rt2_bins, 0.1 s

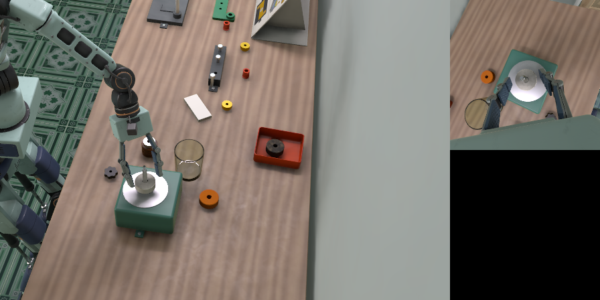R 467 -208 1045, 24 -42 -88, -87 -50 0, 72. Base. Camera 617 -1240 2388, 4 65 -76, 100 2 7

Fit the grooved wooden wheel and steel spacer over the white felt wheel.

0 128 134 142 128 128 133 132 128 128 128
